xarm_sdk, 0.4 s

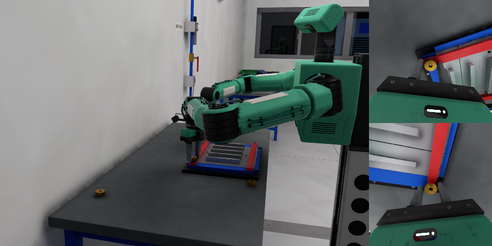R 526 -161 907, 0 0 -100, 95 33 0, 39. L 530 165 910, 1 0 -100, -49 -87 0, 39. Base. Camera 251 1453 1356, 23 -95 -23, -97 -24 1
right.set_servo_cartesian([526.2, -160.6, 907.1, 180.0, 0.0, 109.1])
right.set_gripper_position(302)
left.set_servo_cartesian([530.2, 164.6, 909.7, 179.9, -0.4, -29.5])
left.set_gripper_position(305)
base.move(0.0, 0.0, 0.0)

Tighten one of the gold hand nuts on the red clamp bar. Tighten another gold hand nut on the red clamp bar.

right.set_servo_cartesian([526.0, -160.4, 906.7, 179.9, 0.3, 164.5])
left.set_servo_cartesian([529.9, 164.2, 909.1, 180.0, -0.2, 25.5])
